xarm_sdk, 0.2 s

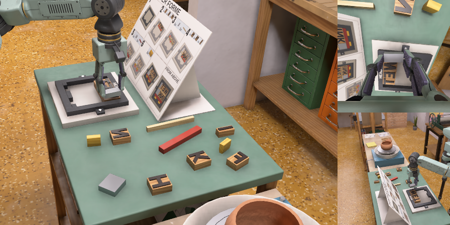R 626 85 96, 0 0 -100, -100 0 0, 49. Base. Camera 253 -916 713, 41 73 -55, 88 -47 4
arm.set_servo_cartesian([625.7, 85.3, 95.5, 179.9, -0.1, -89.8])
arm.set_gripper_position(346)
base.move(0.0, 0.0, 0.0)

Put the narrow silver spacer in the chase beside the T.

arm.set_servo_cartesian([631.4, 137.7, 96.3, 180.1, 0.1, -91.3])
arm.set_gripper_position(276)
base.move(-0.2, -0.1, 0.0)
